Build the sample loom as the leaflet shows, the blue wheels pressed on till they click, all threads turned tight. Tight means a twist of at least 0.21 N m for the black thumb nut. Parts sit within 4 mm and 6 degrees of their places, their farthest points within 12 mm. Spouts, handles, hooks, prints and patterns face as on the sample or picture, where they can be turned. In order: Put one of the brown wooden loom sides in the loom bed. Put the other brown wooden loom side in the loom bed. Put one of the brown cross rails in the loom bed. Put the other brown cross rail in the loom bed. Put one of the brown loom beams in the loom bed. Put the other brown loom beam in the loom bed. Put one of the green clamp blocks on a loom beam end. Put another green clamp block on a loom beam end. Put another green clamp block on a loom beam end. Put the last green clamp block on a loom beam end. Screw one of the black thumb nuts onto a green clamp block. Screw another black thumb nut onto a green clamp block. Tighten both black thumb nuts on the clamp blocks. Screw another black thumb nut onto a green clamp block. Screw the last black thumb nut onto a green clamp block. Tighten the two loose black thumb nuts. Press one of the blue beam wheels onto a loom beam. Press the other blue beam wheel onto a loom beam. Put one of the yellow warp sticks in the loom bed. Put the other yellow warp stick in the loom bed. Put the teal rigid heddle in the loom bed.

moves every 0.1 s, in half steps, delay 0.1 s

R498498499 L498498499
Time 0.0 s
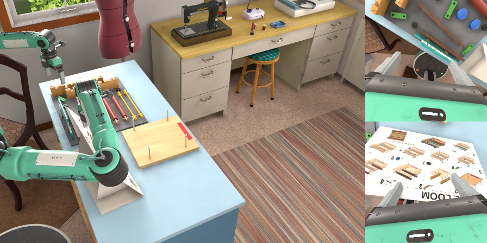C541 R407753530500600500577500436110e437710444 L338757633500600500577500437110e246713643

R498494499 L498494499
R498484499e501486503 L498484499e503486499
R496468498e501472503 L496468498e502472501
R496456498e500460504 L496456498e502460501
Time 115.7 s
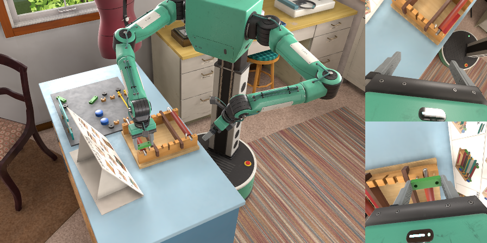C541 R450788546499600500409499458063e429703632 L527761541457585530557499582110e638707553

R500506504e510500491
R501502503e506508496
Re507508494
hold
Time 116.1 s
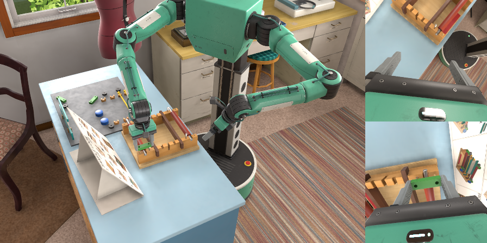C541 R451790546499600500409499458063e429703632 L527761541457585530557499582110e638707553

hold
hold
hold
R499506502
R499516502498500499500
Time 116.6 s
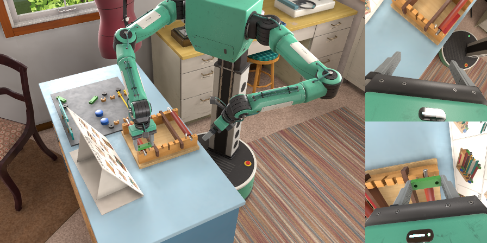C541 R451790546499600500409499458063e429703631 L527761541457585530557499582110e638706553

R500518504
R498516504
R498514504
R501512503
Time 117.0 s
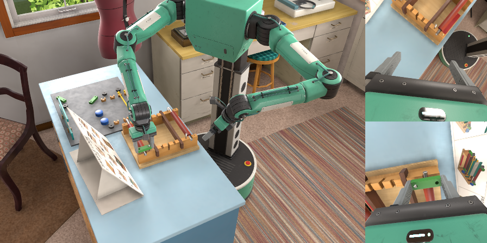C541 R450793546499600500409499458063e430705631 L527761541457585530557499582110e638706553

R501512503
R500512504
R498504504
R498500504
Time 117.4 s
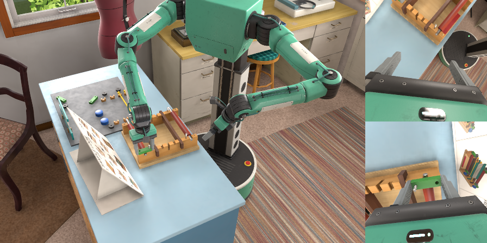C541 R451796546499600499409499458063e431707631 L527761541457585530557499582110e638706553

hold
hold
hold
R498500504500502500510
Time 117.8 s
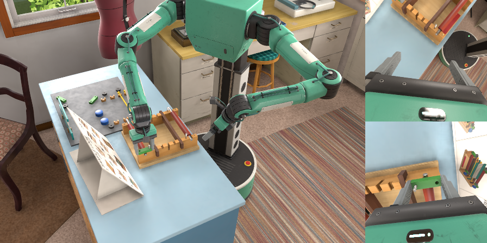C541 R451796546499600500409499458063e431707631 L527761541457585530557499582110e638706553

hold
hold
hold
R500494504
R498482506
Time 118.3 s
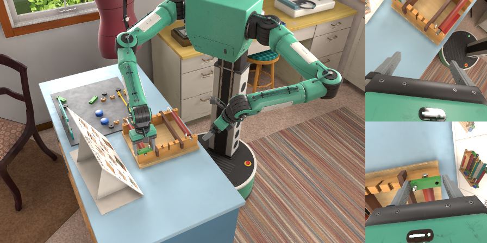C541 R451796546499600500409499458073e431707631 L527761541457585530557499582110e638706553

R493466510498498499500
R480450531498494499500
R464442554500490500500e445458542
R451452575500488500500e435458555
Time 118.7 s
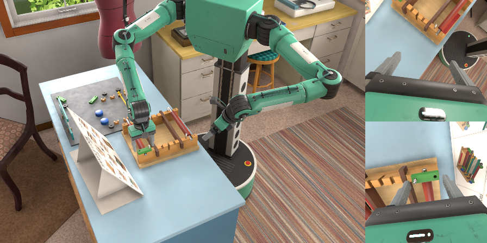C541 R449790549499600499410499456073e426703634 L527761541457585530557499582110e638706553

R444468585500486500500e434468567 Le494504498
R440482590500484500500e436478573
R439492591500482500503
R440504594503482499500
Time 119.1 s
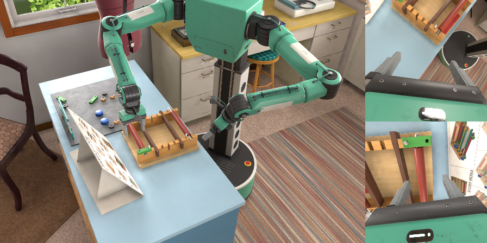C541 R437782565499600498415498447073e411694649 L527760541457585530557499582110e638707553

R437504591503484499500
R437506591502484501500e457494580 Le494504498
R439510591500484500500e462496579
R442510590500484500500e467498582 Le494500498
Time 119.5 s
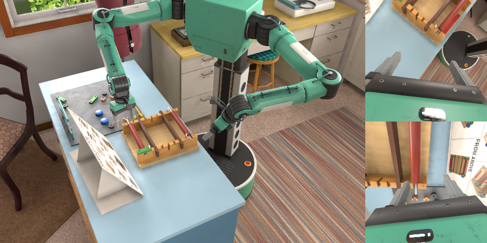C541 R424784585499600499422499437076e400693668 L527761541457585530557499582110e638707553

R440512590500484500500e472500580
R440512590500484500500
R440510590500484500500
R440510590502484501500
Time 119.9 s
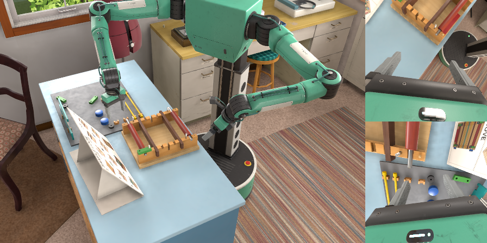C541 R411787604499600499431499428076e393693687 L527761541457585530557499582110e638707553

R440510590502484501500e490502579
R440512590500484500500e493502582
R441512588500484500500e498502582
R441512588500484500500e501504579
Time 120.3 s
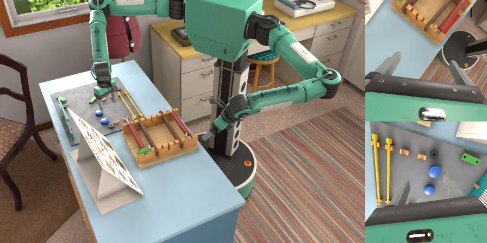C541 R398789623499600499440499420076e390693707 L527761541457585530557499582110e638707553

R441512588500484500500e505504574
R442514590502484501500
R442516589502484501500
R442518589500484500500
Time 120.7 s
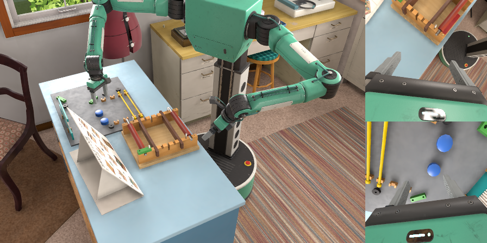C541 R384792642500600500451500413076e391694725 L527761541457585530557499582110e638707553

R442520584499484502500
R450522576499486502500
R460524563500490500500
R475522539502494501500
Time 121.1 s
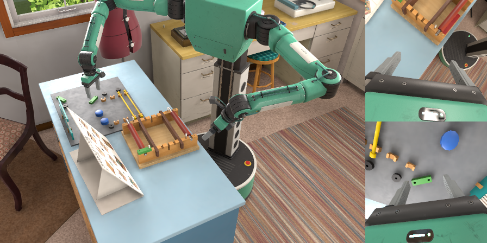C541 R372797660500600500461499408076e394696739 L527761541457585530557499582110e638707553

R487518520502496501500
R497510507
hold
hold
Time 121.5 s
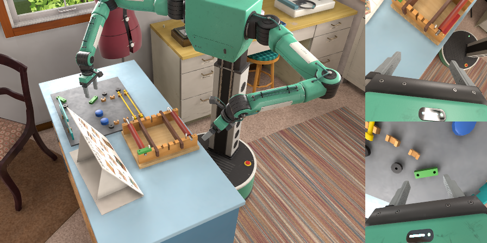C541 R368801666500600500464500407076e395697741 L526761541457585530557499582110e638707553

hold
hold
hold
R503498497e497494492
Re496492489
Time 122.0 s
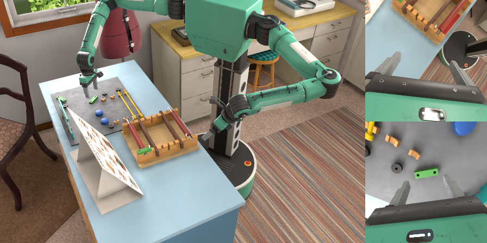C541 R368801666500600500464500407076e395697741 L527761541457585530557499582110e638707553

R503496499
hold
hold
R504512502
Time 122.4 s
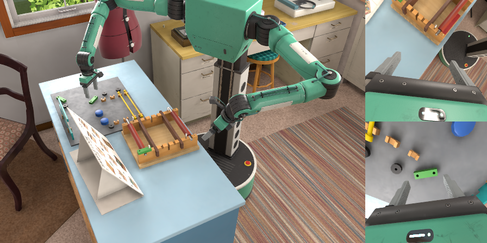C541 R369801666500600500464500407076e394696740 L527761541457585530557499582110e638707553

R504528502
R504542502
R502546501
R502540501e496522479
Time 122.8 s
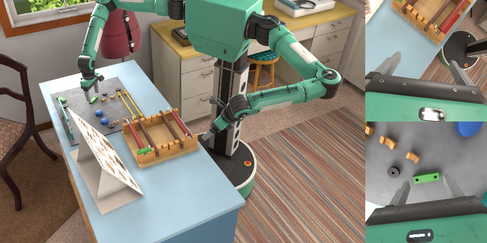C541 R369808666500600501464500407076e393698737 L527761541457585530557499582110e638707553

R504526502e498520488
R501514503
R502504501
hold
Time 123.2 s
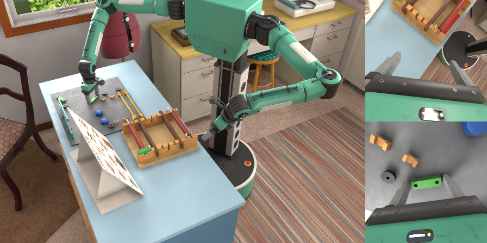C541 R369814666500600500464500407076e393701735 L527761541457585530557499582110e638707553

R502498501499500502460
R502498501500500500460
R501498503500500500460
R502498501500500500490
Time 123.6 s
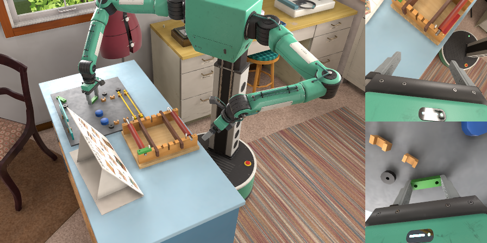C541 R369814666500600500464500407063e393701735 L527761541457585530557499582110e638707553

R502494501500500500490
R504480500500500500490
R508462497
R527442483500504500500
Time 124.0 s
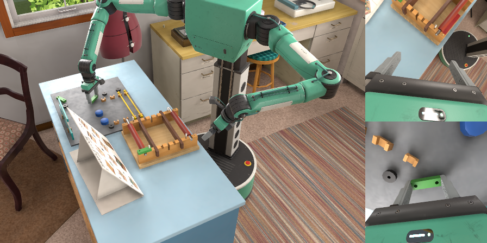C541 R369811665500600500464500407063e393701736 L526761541457585530557499582110e638707553

R548428468500508500500
R570438454500512500500
R584456442500514500500e491490470
R590474438500514500500e487492453
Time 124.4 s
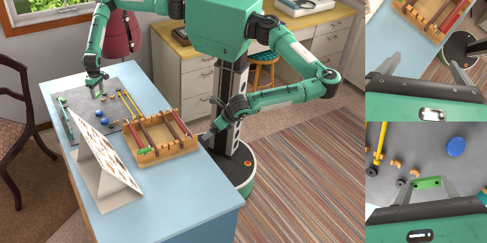C541 R380799657499600500458500409063e394698738 L527761541457585530557499582110e638707553

R592482437500514500500e487496440
R594486438500514500500
R594486438500514500500
R594488438501516498500
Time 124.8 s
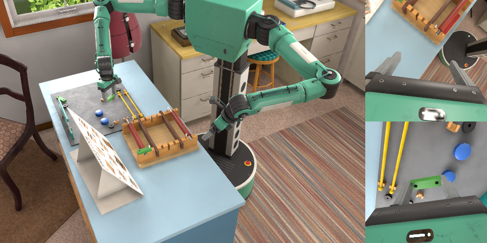C541 R400795643498600500448499414063e391697727 L527761541457585530557499582110e638707553

R592488437499516497500
R592488437498514499500e498502408
R594486438500514500500
R592486437500516500500
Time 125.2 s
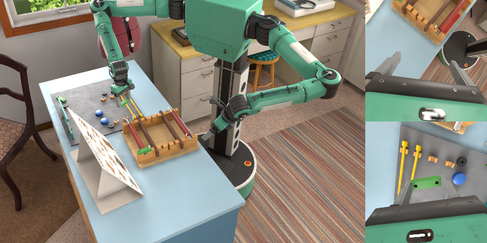C541 R420793629499600500439499421063e390698710 L527761541457585530557499582110e638707553

R594488438500516500500
R594488438500514500500e517508399
R592488437498514499500e525506395
R592488437498516499500e531508398
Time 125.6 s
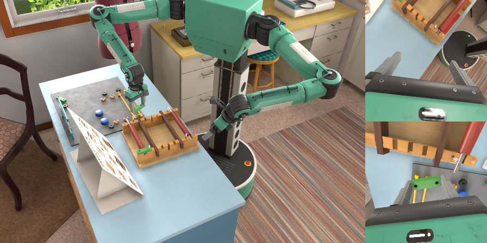C541 R440791615498600500430499428063e392700689 L527761541457585530557499582110e638707553

R591486439500516500500e536512400
R591486439500514500500e542512403
R591488439498514499500e547508405
R591488439498514499500
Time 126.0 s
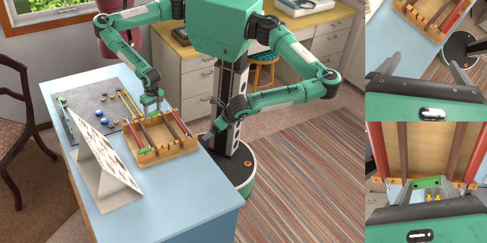C541 R460788601499600500423499437063e400701667 L527761541457585530557499582110e638707553

R591486439500514500500
R591488439500516500500
R590488438498516499500e568506418
R590488438498514499500
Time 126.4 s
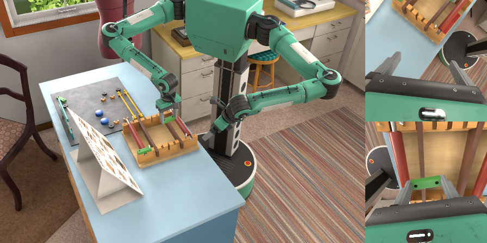C541 R480786587498600500416499446063e412704648 L527761541457585530557499582110e638707553

R589490440498514499500
R582494446498514499500
R570498454500512500500
R548504468498508499500e550508465
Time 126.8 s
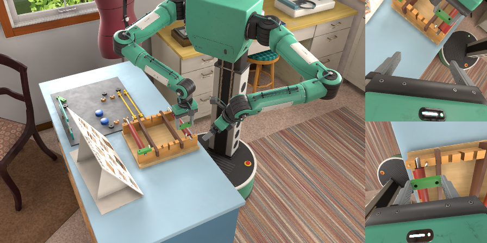C541 R498785574499600500410499455063e428705633 L527761541457585530557499582110e638707553

R526508485498504499500
R508506497
hold
R499498502
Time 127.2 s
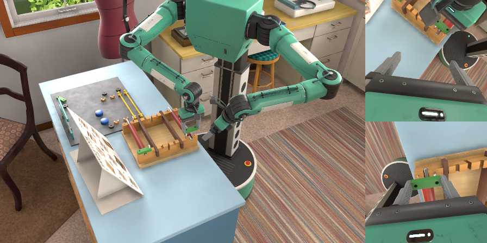C541 R504786570499600500409499458063e435707628 L527761541457585530557499582110e638707553

hold
hold
hold
R498498506
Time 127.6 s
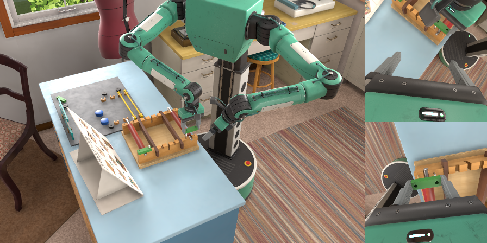C541 R504786570499600500409499458063e435707628 L527761541457585530557499582110e638707553

hold
R498498506
R498498504
hold
